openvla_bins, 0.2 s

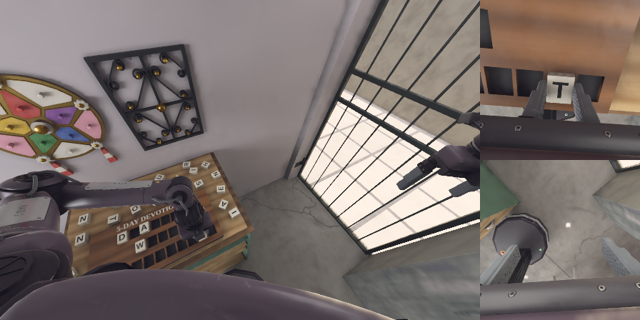R 467 69 393, 0 65 76, 99 12 -10, 110. L -153 292 635, 1 65 76, 89 -35 29, 33. Base. Camera 725, 0 -64 -76

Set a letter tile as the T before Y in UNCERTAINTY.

128 128 128 128 128 128 255 128 128 128 128 128 128 121 128 128 128
